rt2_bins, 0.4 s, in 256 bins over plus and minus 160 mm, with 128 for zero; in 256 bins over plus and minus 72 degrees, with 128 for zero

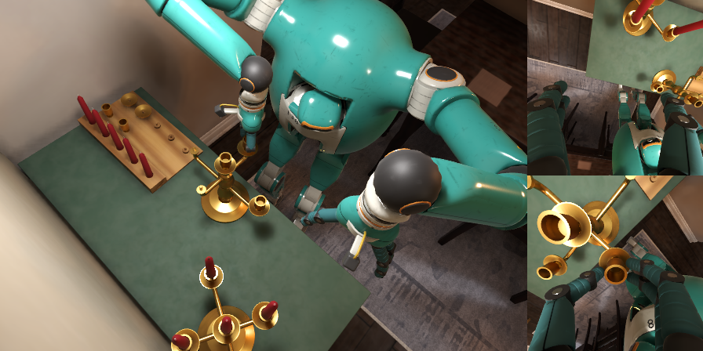R 295 -100 254, 0 0 -100, -80 -60 0, 30, tips 0 -24 145, 12 23 147, -12 24 147. L 489 208 442, 0 0 -100, 0 -100 0, 126, tips 0 75 145, 12 -74 147, -12 -74 147. Base. Camera 746 138 1014, -44 -17 -88, -52 85 10

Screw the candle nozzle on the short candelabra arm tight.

0 127 128 128 127 127 209 195 128 128 128 128 128 128 128 127 127 128 128 128 128 128 128 0 128 128 128 128 128 128 128 128 128 128 128 128
